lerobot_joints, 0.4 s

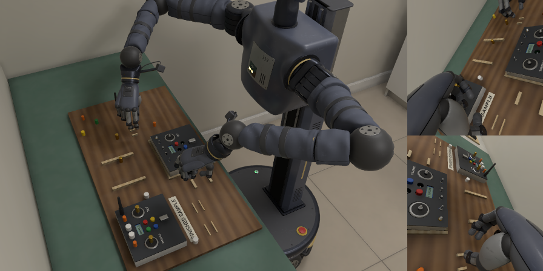R joints 88 54 -98 108 92 -41 -8, 516 -136 84, 2 5 -100, 51 86 5, 26, tips 15 26 125, 24 67 125, 6 67 126, -10 41 66, -22 39 59. L joints 131 66 -137 129 79 -40 29, 454 215 138, 0 0 -100, -81 59 0, 15, tips 17 -25 106, 17 -68 108, 6 -44 74, -10 -40 66, -21 -39 60. Torso joints 632. Base. Camera 764 894 1018, -32 -64 -69, -90 44 1
{"right_j1.pos": 88.1, "right_j2.pos": 54.3, "right_j3.pos": -98.3, "right_j4.pos": 108.3, "right_j5.pos": 91.6, "right_j6.pos": -41.3, "right_j7.pos": -7.6, "right_grip.pos": 27, "right_thumb_x.pos": 15.1, "right_thumb_y.pos": 26.5, "right_thumb_z.pos": 124.6, "right_index_x.pos": 24.1, "right_index_y.pos": 67.2, "right_index_z.pos": 125.3, "right_middle_x.pos": 6.0, "right_middle_y.pos": 67.3, "right_middle_z.pos": 125.5, "right_ring_x.pos": -9.9, "right_ring_y.pos": 40.7, "right_ring_z.pos": 65.7, "right_little_x.pos": -21.7, "right_little_y.pos": 38.8, "right_little_z.pos": 59.4, "left_j1.pos": 131.1, "left_j2.pos": 65.8, "left_j3.pos": -137.3, "left_j4.pos": 128.5, "left_j5.pos": 79.1, "left_j6.pos": -39.6, "left_j7.pos": 29.4, "left_grip.pos": 16, "left_thumb_x.pos": 16.9, "left_thumb_y.pos": -25.4, "left_thumb_z.pos": 106.3, "left_index_x.pos": 17.1, "left_index_y.pos": -68.0, "left_index_z.pos": 107.7, "left_middle_x.pos": 6.3, "left_middle_y.pos": -43.6, "left_middle_z.pos": 73.9, "left_ring_x.pos": -9.7, "left_ring_y.pos": -39.9, "left_ring_z.pos": 65.8, "left_little_x.pos": -21.2, "left_little_y.pos": -38.8, "left_little_z.pos": 59.7, "t1.pos": 631.6, "forward.pos": 0.0, "left.pos": 0.0, "turn_left.pos": 0.0}

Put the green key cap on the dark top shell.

{"right_j1.pos": 86.6, "right_j2.pos": 56.2, "right_j3.pos": -95.7, "right_j4.pos": 92.4, "right_j5.pos": 100.9, "right_j6.pos": -43.3, "right_j7.pos": -20.0, "right_grip.pos": 27, "right_thumb_x.pos": 15.1, "right_thumb_y.pos": 26.8, "right_thumb_z.pos": 124.4, "right_index_x.pos": 24.1, "right_index_y.pos": 66.8, "right_index_z.pos": 125.3, "right_middle_x.pos": 5.9, "right_middle_y.pos": 67.0, "right_middle_z.pos": 125.1, "right_ring_x.pos": -10.0, "right_ring_y.pos": 40.7, "right_ring_z.pos": 65.8, "right_little_x.pos": -21.2, "right_little_y.pos": 39.2, "right_little_z.pos": 59.7, "left_j1.pos": 131.0, "left_j2.pos": 65.7, "left_j3.pos": -137.3, "left_j4.pos": 128.5, "left_j5.pos": 78.8, "left_j6.pos": -39.4, "left_j7.pos": 29.5, "left_grip.pos": 16, "left_thumb_x.pos": 17.0, "left_thumb_y.pos": -25.4, "left_thumb_z.pos": 106.3, "left_index_x.pos": 17.3, "left_index_y.pos": -67.1, "left_index_z.pos": 107.6, "left_middle_x.pos": 6.3, "left_middle_y.pos": -43.8, "left_middle_z.pos": 73.7, "left_ring_x.pos": -9.8, "left_ring_y.pos": -39.9, "left_ring_z.pos": 65.7, "left_little_x.pos": -20.9, "left_little_y.pos": -38.7, "left_little_z.pos": 59.8, "t1.pos": 632.9, "forward.pos": 0.0, "left.pos": 0.0, "turn_left.pos": 0.0}
